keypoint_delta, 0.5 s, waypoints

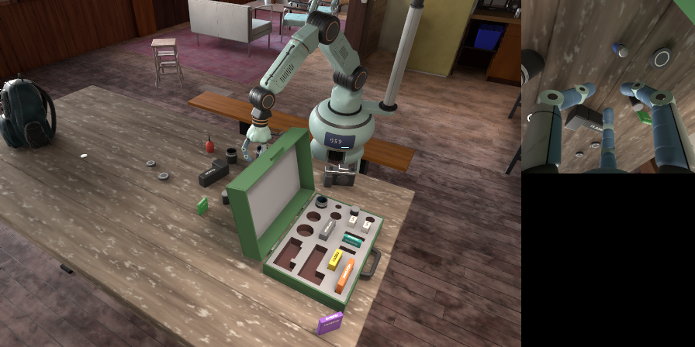R -5 776 1124, -6 99 -11, -52 -13 -85, 42, tips 0 -29 147, 25 14 147, -25 15 146. Base. Camera 921, 1 60 80, 100 -1 0

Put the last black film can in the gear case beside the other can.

R394546420485500476491490486t500500500i500500500m500500500 B500500500
